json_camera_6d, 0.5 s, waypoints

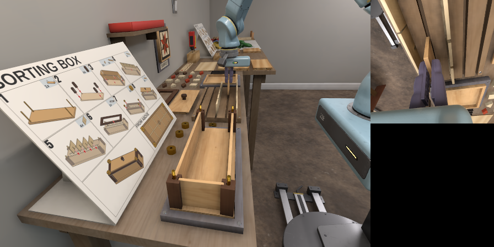R 172 -176 817, 7 89 45, -97 -5 23, 5. Base. Camera 297, -7 -89 -46
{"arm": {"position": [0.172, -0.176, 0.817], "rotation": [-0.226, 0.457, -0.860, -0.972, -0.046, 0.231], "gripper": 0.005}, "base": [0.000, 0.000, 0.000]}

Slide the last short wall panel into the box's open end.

{"arm": {"position": [0.155, -0.218, 0.740], "rotation": [0.041, 0.453, -0.891, -0.997, 0.076, -0.007], "gripper": 0.000}, "base": [0.000, 0.000, 0.000]}
